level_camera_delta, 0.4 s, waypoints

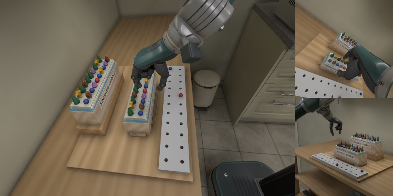R -23 295 307, -7 100 1, -98 -7 20, 28, tips 15 17 124, 15 77 125, 6 43 73, -10 40 65, -21 39 58. Camera 518, -7 75 66, 100 10 0

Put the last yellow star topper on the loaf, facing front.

R538493495500500500501t500499500i500500500m500500502r500500501l500500501
